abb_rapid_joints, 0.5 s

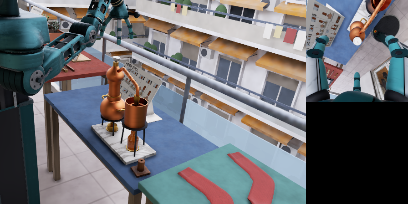R joints -107 98 45 -18 -105 -161, -64 570 534, -3 1 -100, -21 -98 -1, 148, tips 0 -84 153, 73 42 153, -73 42 152. Torso joints 583. Base. Camera 865 -434 822, -51 76 -41, 80 60 11
MoveAbsJ [-107.0,97.6,45.1,-17.7,-104.7,-160.7], vmax, fine, tool0;
g_MoveTo 147.8;
Set_thumb [0.0,-84.0,152.8];
Set_index [73.0,42.1,152.6];
Set_middle [-73.0,42.2,152.3];
Set_torso [583.4];
Set_base [0.0,0.0,0.0];

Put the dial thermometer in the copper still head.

Stop;
